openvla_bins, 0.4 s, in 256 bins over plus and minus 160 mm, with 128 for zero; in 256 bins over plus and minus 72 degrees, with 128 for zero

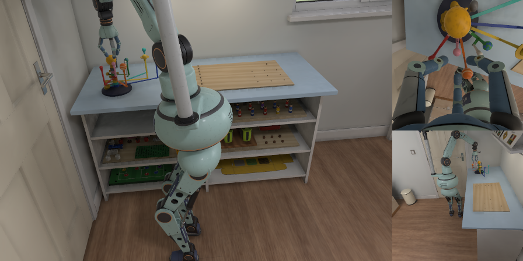R -428 -391 1609, 4 84 54, 100 0 -8, 41, tips 0 -29 147, 24 14 147, -24 14 146. Base. Camera 1536, -5 -84 -54

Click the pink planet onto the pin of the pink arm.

157 136 90 128 128 128 107 128 128 128 128 128 128 128 128 128 128 128 128
